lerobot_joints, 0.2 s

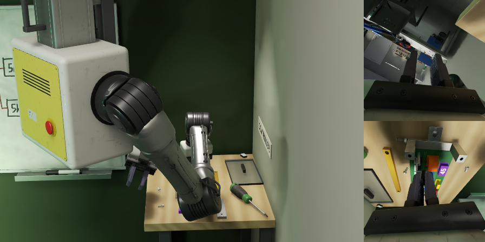R joints 30 0 -49 94 27 -105 -14, 444 61 81, 4 14 -99, -94 35 1, 7. L joints 22 33 -58 124 88 -90 -44, 207 46 116, -65 -45 -61, 73 -58 -36, 27. Torso joints 457. Base. Camera -624 -1296 884, 56 75 -34, 80 -61 -2
{"right_j1.pos": 30.0, "right_j2.pos": -0.3, "right_j3.pos": -48.5, "right_j4.pos": 93.9, "right_j5.pos": 26.8, "right_j6.pos": -104.9, "right_j7.pos": -14.4, "right_grip.pos": 7, "left_j1.pos": 22.0, "left_j2.pos": 32.6, "left_j3.pos": -58.2, "left_j4.pos": 124.0, "left_j5.pos": 87.6, "left_j6.pos": -89.6, "left_j7.pos": -44.5, "left_grip.pos": 29, "t1.pos": 456.7, "forward.pos": 0.0, "left.pos": 0.0, "turn_left.pos": 0.0}

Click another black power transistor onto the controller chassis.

{"right_j1.pos": 32.5, "right_j2.pos": -5.5, "right_j3.pos": -47.9, "right_j4.pos": 83.5, "right_j5.pos": 22.1, "right_j6.pos": -107.2, "right_j7.pos": -5.5, "right_grip.pos": 0, "left_j1.pos": 22.1, "left_j2.pos": 32.5, "left_j3.pos": -58.2, "left_j4.pos": 123.9, "left_j5.pos": 87.6, "left_j6.pos": -89.6, "left_j7.pos": -44.5, "left_grip.pos": 29, "t1.pos": 456.7, "forward.pos": -0.1, "left.pos": 0.0, "turn_left.pos": 0.0}
